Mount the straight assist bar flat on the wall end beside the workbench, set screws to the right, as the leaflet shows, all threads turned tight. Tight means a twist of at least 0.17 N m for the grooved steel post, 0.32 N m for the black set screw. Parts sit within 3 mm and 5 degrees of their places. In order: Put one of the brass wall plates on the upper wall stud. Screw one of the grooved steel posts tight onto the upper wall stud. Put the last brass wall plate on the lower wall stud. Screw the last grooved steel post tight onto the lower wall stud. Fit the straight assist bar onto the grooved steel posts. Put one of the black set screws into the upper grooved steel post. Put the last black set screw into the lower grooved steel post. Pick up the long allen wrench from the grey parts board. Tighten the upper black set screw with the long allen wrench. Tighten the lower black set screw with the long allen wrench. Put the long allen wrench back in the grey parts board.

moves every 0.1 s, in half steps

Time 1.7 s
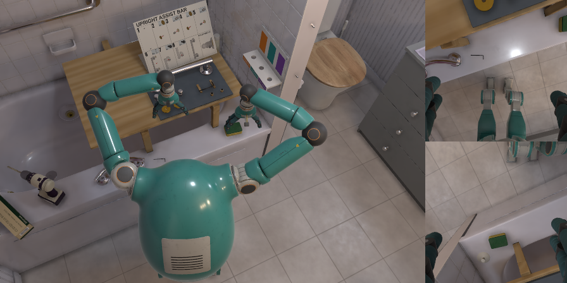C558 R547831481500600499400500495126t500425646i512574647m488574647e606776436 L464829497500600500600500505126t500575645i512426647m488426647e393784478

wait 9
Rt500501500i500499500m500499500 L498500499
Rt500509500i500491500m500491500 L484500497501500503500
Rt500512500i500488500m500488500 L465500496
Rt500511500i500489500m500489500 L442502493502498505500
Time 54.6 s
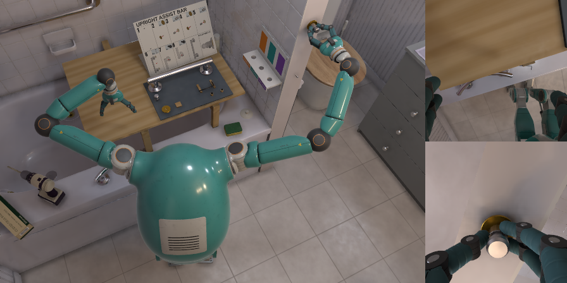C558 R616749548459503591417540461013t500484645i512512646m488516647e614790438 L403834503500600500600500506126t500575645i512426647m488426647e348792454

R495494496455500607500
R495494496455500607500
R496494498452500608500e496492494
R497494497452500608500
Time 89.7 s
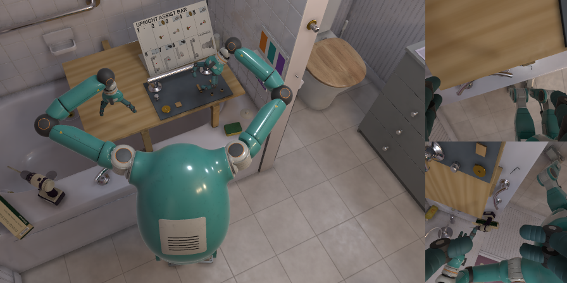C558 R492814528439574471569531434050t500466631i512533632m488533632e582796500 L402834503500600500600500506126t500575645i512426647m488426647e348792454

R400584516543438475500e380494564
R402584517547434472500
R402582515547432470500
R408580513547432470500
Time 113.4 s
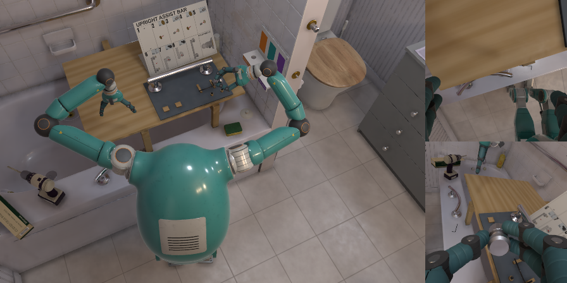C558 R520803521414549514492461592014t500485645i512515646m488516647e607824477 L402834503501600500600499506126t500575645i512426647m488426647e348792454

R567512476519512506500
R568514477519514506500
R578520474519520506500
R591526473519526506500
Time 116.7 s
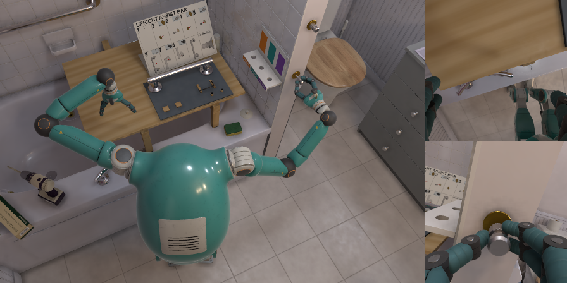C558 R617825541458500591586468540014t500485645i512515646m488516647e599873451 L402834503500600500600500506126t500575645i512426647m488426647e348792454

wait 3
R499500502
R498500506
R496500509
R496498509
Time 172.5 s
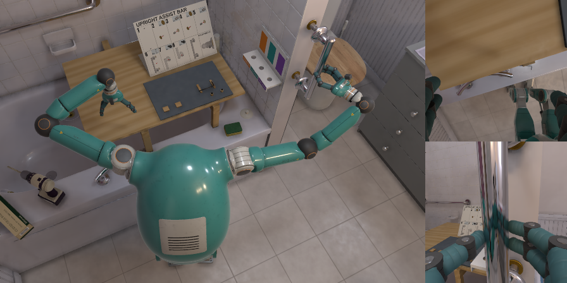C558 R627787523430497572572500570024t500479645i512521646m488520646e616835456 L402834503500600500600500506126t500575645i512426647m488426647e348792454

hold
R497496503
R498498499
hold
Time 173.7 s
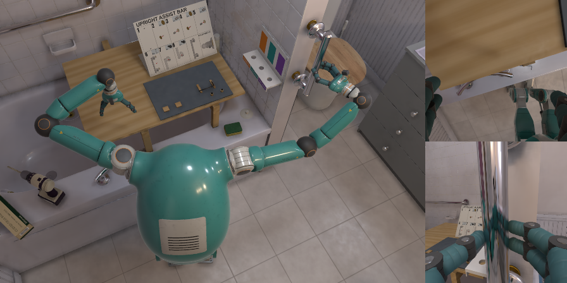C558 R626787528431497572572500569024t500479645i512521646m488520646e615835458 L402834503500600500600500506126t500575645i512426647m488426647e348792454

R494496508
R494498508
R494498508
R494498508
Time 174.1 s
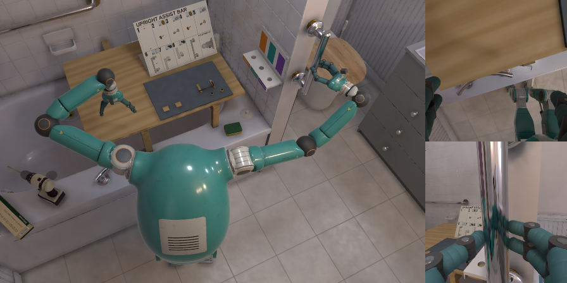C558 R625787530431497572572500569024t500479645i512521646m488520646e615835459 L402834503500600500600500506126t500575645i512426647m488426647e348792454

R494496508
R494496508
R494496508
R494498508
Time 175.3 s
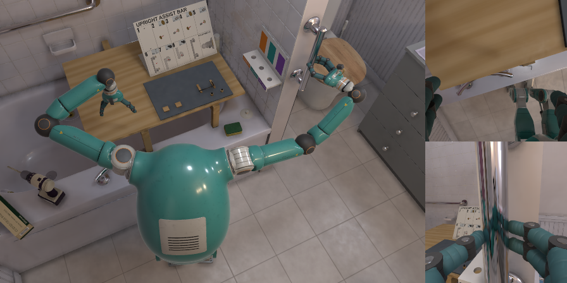C558 R622787536431497572572500569024t500479645i512520646m488520646e614834461 L402834503500600500600500506126t500575645i512426647m488426647e348792454

R500498500
hold
R497498501
hold
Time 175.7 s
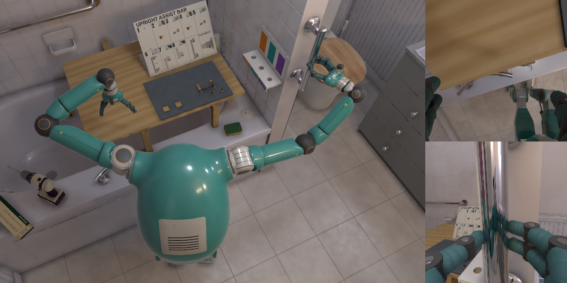C558 R622787536431497572572500569024t500479645i512520646m488520646e614835461 L402834503500600500600500506126t500575645i512426647m488426647e348792454

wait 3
R499500502
R499502502498500499500
hold
Ri500475489m500476491
hold
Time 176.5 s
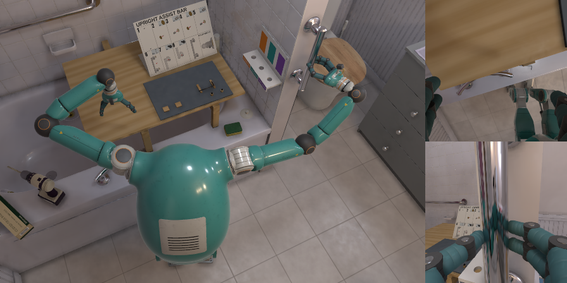C558 R622787536431498572572500569024t500479645i512520646m488520646e614834461 L402834503500600500600500506126t500575645i512426647m488426647e348792454

hold
R498502504
R498504504
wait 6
R499498502
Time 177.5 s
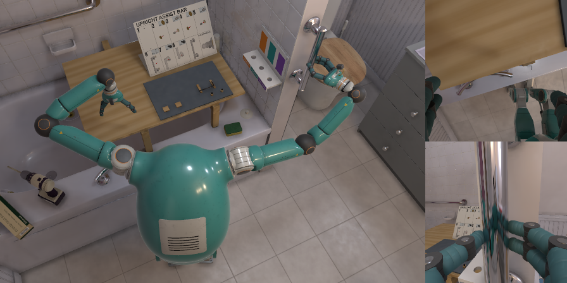C558 R622787536431498572572500569024t500479645i512520646m488520646e614834461 L402834503500600500600500506126t500575645i512426647m488426647e348792454

hold
hold
R499500502502500501500
R500498500500500500500
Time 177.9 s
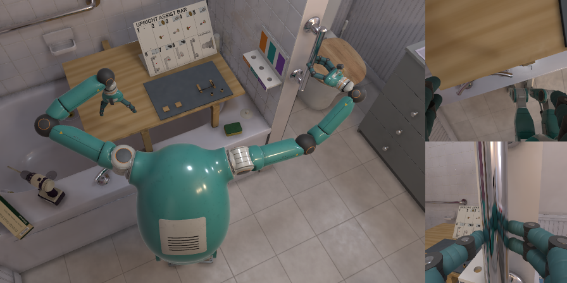C558 R622787536431498572572500569024t500479645i512520646m488520646e614834461 L402834503500600500600500506126t500575645i512426647m488426647e348792454

hold
hold
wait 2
R497500501t500516494i500487495m500488496
Rt500501500i500499500m500499500
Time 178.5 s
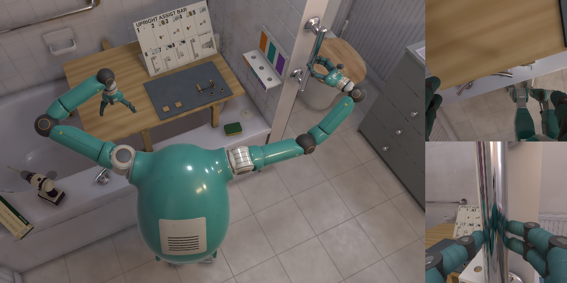C558 R622787536431499572572500569024t500479645i512520646m488520646e614834461 L402834503500600500600500506126t500575645i512426647m488426647e348792454

Rt500499500i500501500m500501500
Rt500498500i500503500m500503500
Rt500497500i500503500m500503500
Rt500492500i500508500m500508500
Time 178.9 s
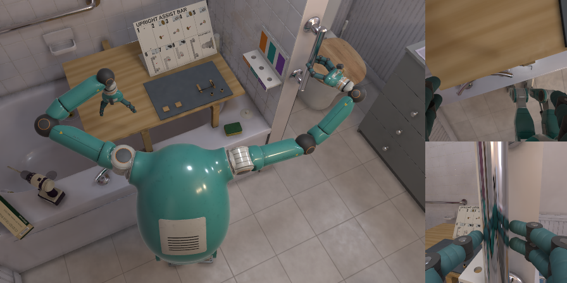C558 R621787536431498572572500569031t500475645i512524646m488524647e614834461 L402834503500600500600500506126t500575645i512426647m488426647e348792454

Rt500491500i500508500m500508500
Rt500494500i500506500
hold
hold
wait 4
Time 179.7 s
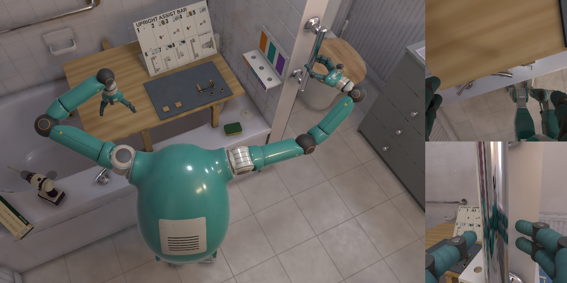C558 R621787536431498572572500569046t500468645i512531647m488531647e614834461 L402834503500600500600500506126t500575645i512426647m488426647e348792454

R506502496
R514504488
R519506480
R524504473
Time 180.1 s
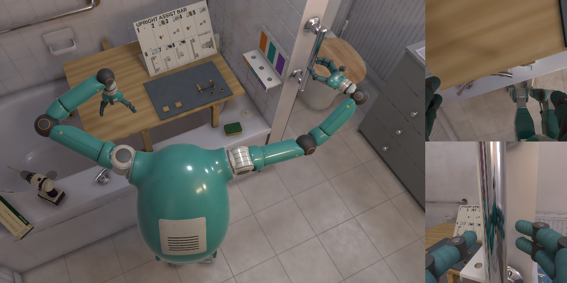C558 R625788533431498572572500569046t500468645i512531647m488531647e615834460 L402834503500600500600500506126t500575645i512426647m488426647e348792454

R523500475
R519498480
R512500488
hold
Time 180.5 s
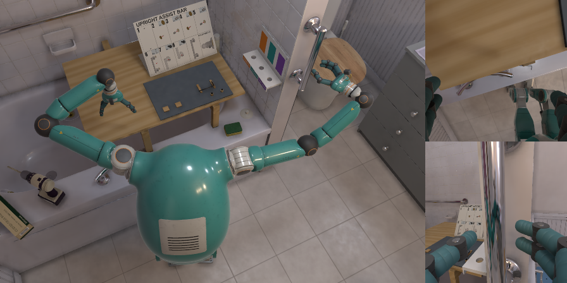C558 R628788529431498572572500569046t500468645i512531647m488531647e616832458 L402834503500600500600500506126t500575645i512426647m488426647e348792454

R501500498
hold
R500500500
R507500494t500508500i500492500m500492500
R517496481501498503500t500512500i500488500m500488500
R519480465508492508500t500512500i500488500m500488500
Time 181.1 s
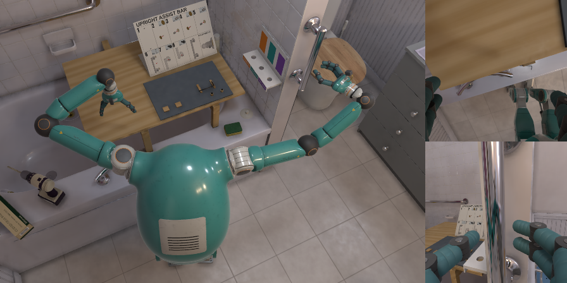C558 R629788528431498572572500569039t500471646i512528647m488528647e616831457 L402834503500600500600500506126t500575645i512426647m488426647e348792454

R509454452520484515500t500507498i500494499m500494499
R493430445533472525500t500502500i500498500m500497500
R474412443541462530500t500507498i500494499m500494499
R460404440546456530500t500516494i500487496m500487496
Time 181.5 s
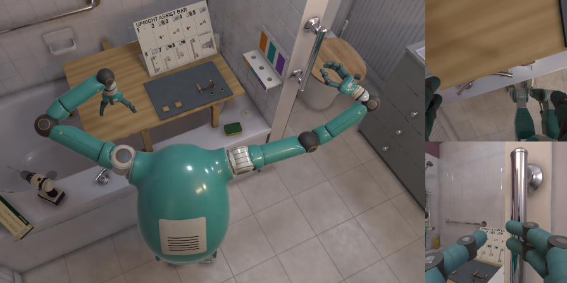C558 R628773516421471554558495581020t500481645i512519646m488519646e615828461 L402834503500600500600500506126t500575645i512426647m488426647e348792454

R454404435547452526500t500503499i500497499m500497499
R443410435542450518500t500495502i500503501m500503501
R429416442534452506500t500490504
R413424455520460493500
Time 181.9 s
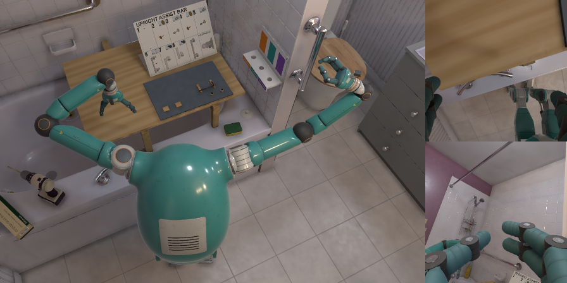C558 R618754503415450517532476592013t500485644i512515645m488515645e610826472 L402834503500600500600500506126t500575645i512426647m488426647e348792454

R394436473506470481500e479474541
R382452492495480472500
R377470509485490468500
R376488522480498465500
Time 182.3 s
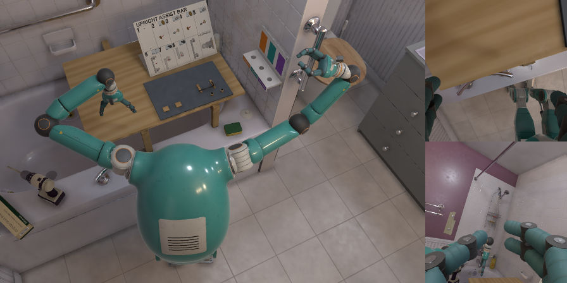C558 R590741499406466497507473596019t500481645i512517646m488518646e607820478 L402834503500600500600500506126t500575645i512426647m488426647e348792454

R376502532477502462500
R377518540475506461500
R382532544474510463500
R387544546476510464500
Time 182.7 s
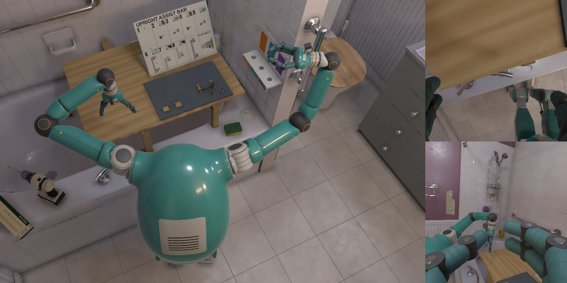C558 R563745506400494503504489599019t500481645i512517646m488518646e607817478 L402834503500600500600500506126t500575645i512426647m488426647e348792454

R391554548476510464500
R394562546473510465500
R396568545473508465500
R401574545473508465500
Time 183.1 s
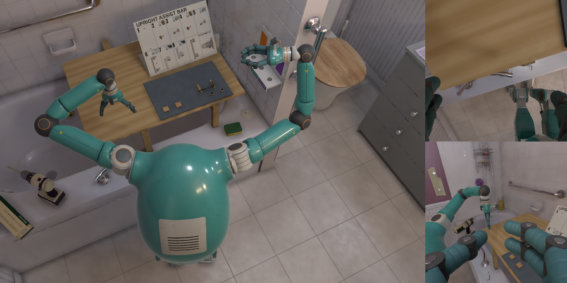C558 R540759515403522506508506600019t500481645i512517646m488518646e606812479 L402834503500600500600500506126t500575645i512426647m488426647e348792454

R405578545475508468500
R408586544473508467500
R413590542473510467500
R416594541473510465500
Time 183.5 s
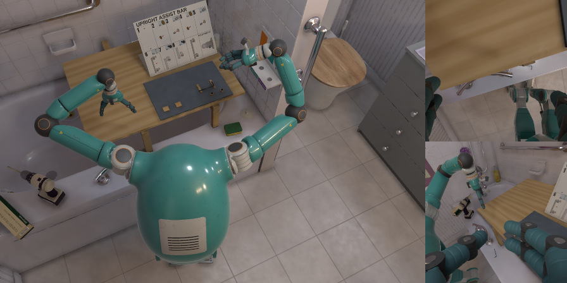C558 R520778524411546504516523596019t500481645i512517646m488518646e601809486 L402834503500600500600500506126t500575645i512426647m488426647e348792454

R421598538472512464500
R427602539472514462500
R434606539473516461500
R444610541474520459500
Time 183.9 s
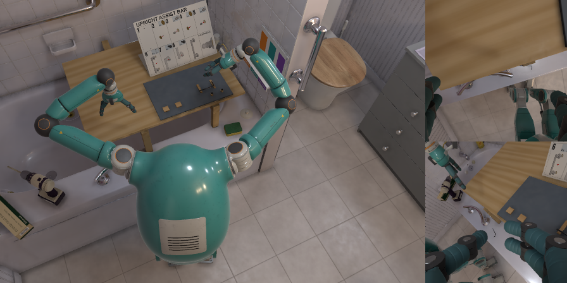C558 R504800531428570499533535588019t500481645i512518646m488518646e590808497 L402834503500600500600500506126t500575645i512426647m488426647e348792454

R455614544475524457500
R469616548478528454500
R486616553482532451500
R505616554487536449500
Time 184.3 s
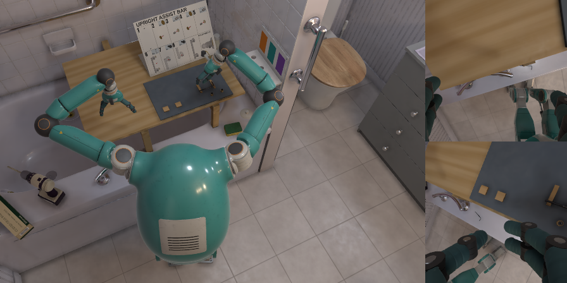C558 R498826541456590497561533572019t500481645i512518646m488518646e577809506 L402834503500600500600500506126t500575645i512426647m488426647e348792454

R524614551493538449500
R539604547499536452500
R549590542501532457500
R548576535502526464500
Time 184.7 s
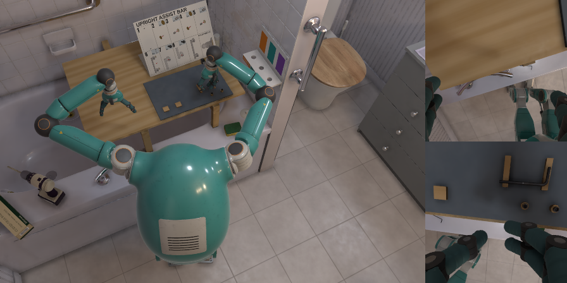C558 R506849552490600501585508552019t500481645i512518646m488518646e570811509 L402834503500600500600500506126t500575645i512426647m488426647e348792454

R541564526503518473500
R531552515503512482500
R518540508502506490500e505506498
R509524504502502496500
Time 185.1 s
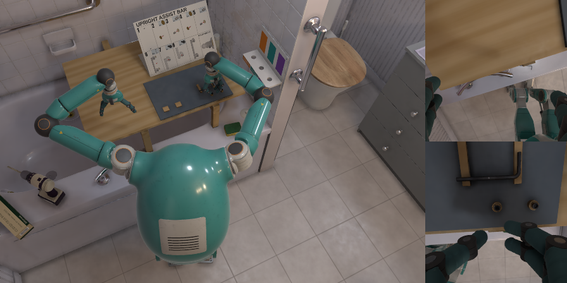C558 R514861556506600503590494543019t500481645i512518646m488518646e570814510 L402834503500600500600500506126t500575645i512426647m488426647e348792454

R502508501
hold
hold
R500500500
R498506506t500502500i500499500m500499500
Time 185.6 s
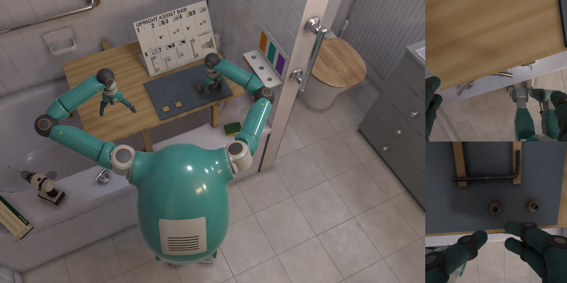C558 R514862556506600503590493543019t500481645i512518646m488518646e570814510 L402834503500600500600500506126t500575645i512426647m488426647e348792454

R495518517t500506498i500496499m500496499
R493526521t500502500i500498500m500498500
R492524518t500499500i500500501m500500501
R495522513t500497501i500502501m500502501
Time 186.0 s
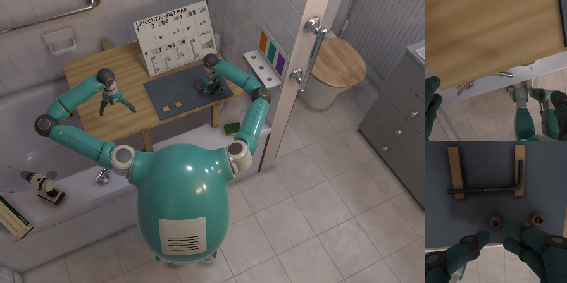C558 R513867559506600503590494543015t500484645i512516646m488516646e567816511 L402834503500600500600500506126t500575645i512426647m488426647e348792454

R498522506m500501500
R499516502
hold
R500502500
hold
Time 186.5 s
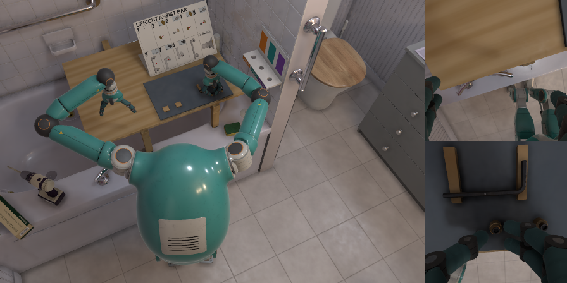C558 R512870560506600503590493543018t500482645i512517647m488517646e567817511 L402834503500600500600500506126t500575645i512426647m488426647e348792454

hold
R500506500
R500510500
R500508500
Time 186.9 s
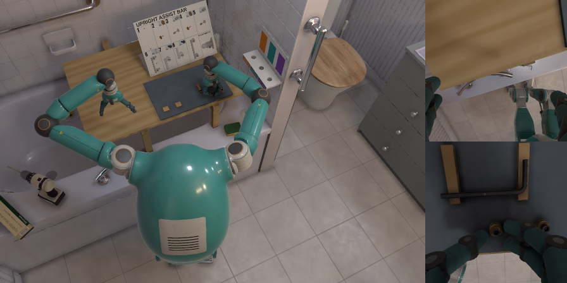C558 R512871560506600503590493543018t500482645i512517647m488517646e567818511 L402834503500600500600500506126t500575645i512426647m488426647e348792454

hold
hold
Rt500504500i500495499m500496500
Ri500494499
Rt500505500i500494500m500495500
